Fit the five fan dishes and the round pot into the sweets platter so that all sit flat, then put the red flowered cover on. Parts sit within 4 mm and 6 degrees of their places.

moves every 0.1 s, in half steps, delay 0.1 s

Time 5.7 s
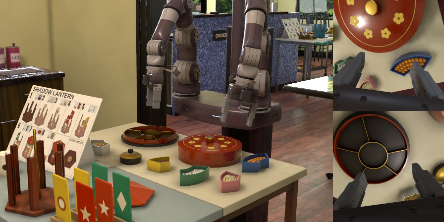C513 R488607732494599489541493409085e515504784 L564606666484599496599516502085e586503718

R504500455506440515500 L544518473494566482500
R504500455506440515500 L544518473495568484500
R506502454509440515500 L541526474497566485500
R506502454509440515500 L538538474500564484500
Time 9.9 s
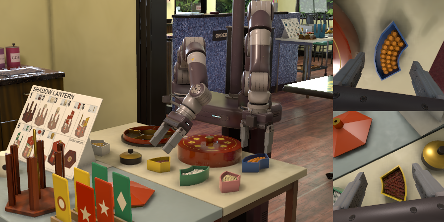C513 R495623649439572467452500588085e527546728 L578625657500600500572500430085e584511697

R501496506
hold
hold
hold
R499510504500502500500
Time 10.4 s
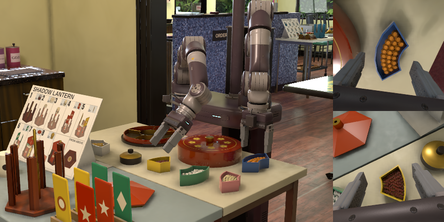C513 R495622649439572467452500588085e527546728 L578625657500600500572500430085e584511697

R501522506500504500500
R501536506499506502500
R501544506497506500489
R501542506
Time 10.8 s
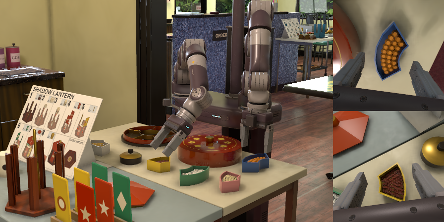C513 R495627649438572468454500589085e527549727 L578625657500600500572500430085e584511697

R499532504 L500498503
R500518503
R500506503
hold
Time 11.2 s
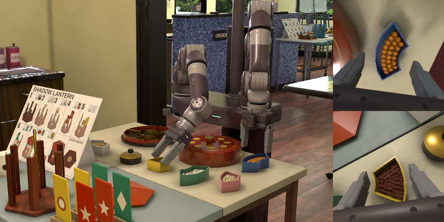C513 R495634650438572469456500590074e528554725 L578625657500600500572500430085e584511697

hold
hold
R499498502500500500478
hold
R500500503
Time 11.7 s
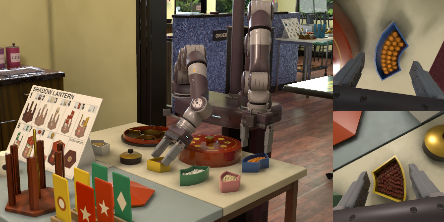C513 R495634650438572469456500590057e528554725 L578625657500600500572500430085e584511697

hold
hold
R500500503500500500492
hold
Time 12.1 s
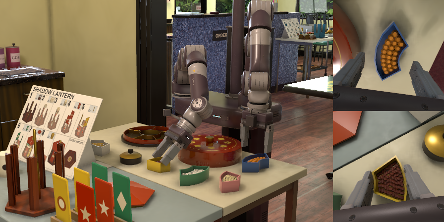C513 R495634650438572469456500590057e528554725 L578625657500600500572500430085e584511697

hold
R500486503
R500470503
R499442504500498500500
R498420509500494500500
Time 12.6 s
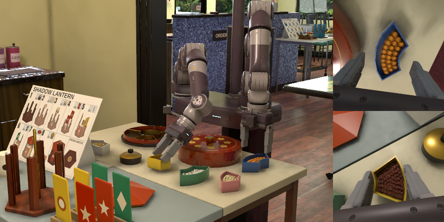C513 R495631650438572469455500589057e528552726 L578625657500600500572500430085e584511697

R496410518500484500500
R493414525500474500500
R491430534500462500500
R489452540500454500500
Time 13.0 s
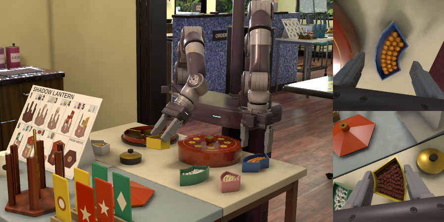C513 R494613653443572460443501582057e526537733 L578625657500600500572500430085e584511697

R490472545500452500500
R490488548500450500500
R492496549500448500500
R493500548500448500500
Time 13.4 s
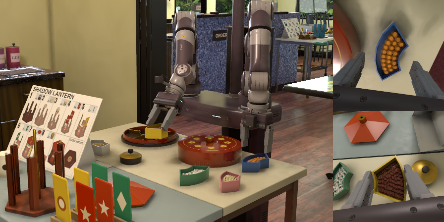C513 R492608663464571440415501552057e518521750 L578625657500600500572500430085e584511697

R494502543502456501500
R495502539502462501500
R497500536502466501500
R495502542502464501500
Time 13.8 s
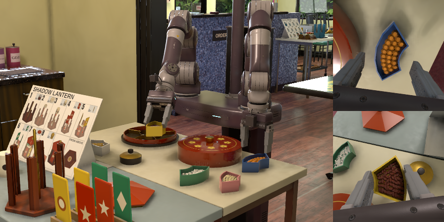C513 R491609670481572433404500528057e514522760 L578625657500600500572500430085e584511697

R494504546502460501500
R493504551501454498500e488546557 Le500498500
R494504553501450498500e481518534
R494504553500448500500e476502517
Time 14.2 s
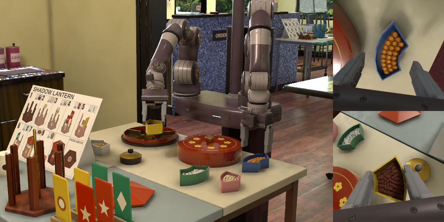C513 R490609680502572431400500498057e513532774 L578625657500600500572500430085e584511697

R494502553500448500500e471492505 Le499500502
R494504556500448500500e465488496 Le500502503
R494504559500448500500e459484488 Le500502503
R494506559502448501500e455486483 Le500504500
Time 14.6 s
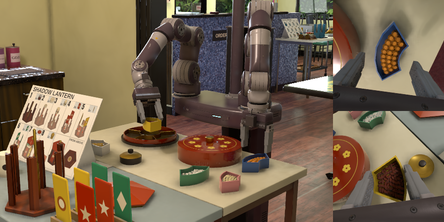C513 R489610691527571436408500461057e507531776 L578625657500600500572500430085e584511697

R493506558503448500500e454492481 Le500502500
R493504558503446500500e458504485
R493504561501446498500e461512488
R492504562500446500500e464514487
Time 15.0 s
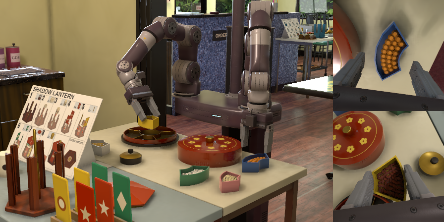C513 R487610703549572451429500430057e498529773 L578625657500600500572500430085e584512697

R492504562502448501500e465514486
R490512561503448500500e467518484
R492522559503448500500e466524481
R492538552501454498500e469530478
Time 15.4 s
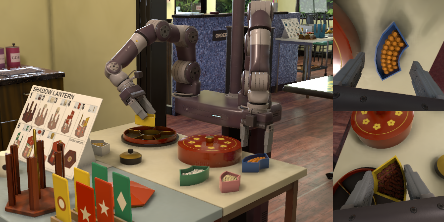C513 R485611715564572472460500408057e491532771 L578625657500600500572500430085e584512697

R494556541500466500500e469536478 Le500496497
R496560528502478501500e476536482
R499548514502490501500e485526486
R501528506e493516492
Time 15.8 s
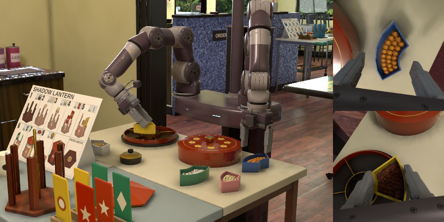C513 R483622723569571487481501402057e485539767 L578625657500600500572500430085e584511697

Re498506496
R502502501
hold
R502498501500498500500
hold
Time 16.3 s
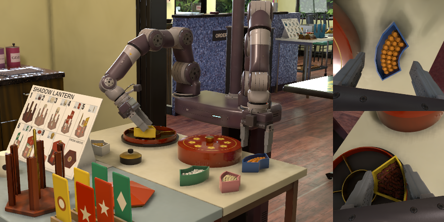C513 R484625723569572488481501402057e485541766 L578625657500600500572500430085e584512698

hold
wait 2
R502500501
hold
hold
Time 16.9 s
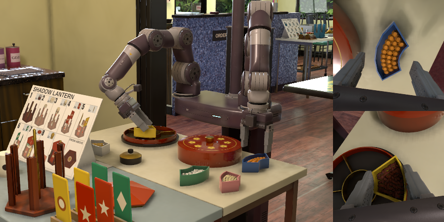C513 R484625723569572488482501402057e485541766 L578625657500600500572500430085e584512698

hold
R500500503
R501502506500502500500
R501504506
R500506503
R499508502
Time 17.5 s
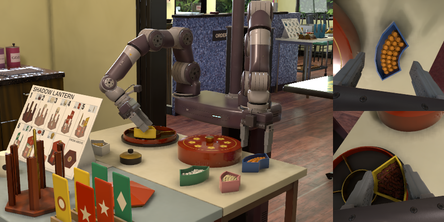C513 R484625723569572488481501402057e484542766 L578625657500600500572500430085e584512698

R500508503
R502508501
R502508501
R502508501
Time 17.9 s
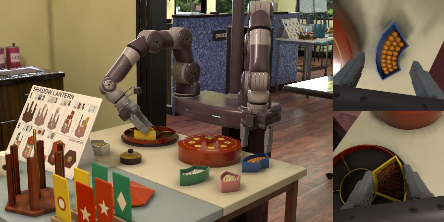C513 R484628723569572488481501402057e484543766 L578625657500600500572500430085e584512698

R500508503
R499508502
R499508502
R502506501
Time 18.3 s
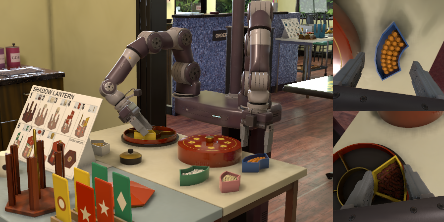C513 R484629723569572488481501402057e483544765 L578625657500600500572500430085e584512698

hold
hold
R502500501498500499518
hold
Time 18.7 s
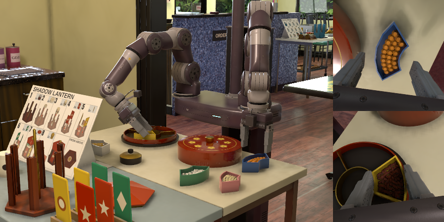C513 R484630723569572488482501402057e483544765 L578625657500600500572500430085e584512698

hold
hold
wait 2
R500486503 L500508503
R499470504 L502520504
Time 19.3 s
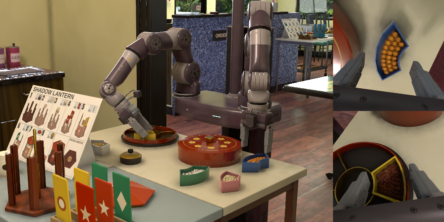C513 R484630723569571488482501402075e483544765 L578625657500600500572500430085e584512697

R494450518500506500500 L502534504e495514471
R486438537500514500500 L502540504500500500489e496518466
R476442563500524500500e508472529 L499538504e495518468
R469454585500532500500e517458572 L499528504e498512486
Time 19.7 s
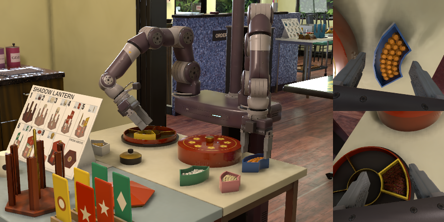C513 R482621727568571484477501403075e485538770 L578631657500600501572500430074e583515692

R462466597499538502500 L500516503
R461474602499538502500 L502506501497500500478
R460480600500538500500
R460484600501538498500 L500500503
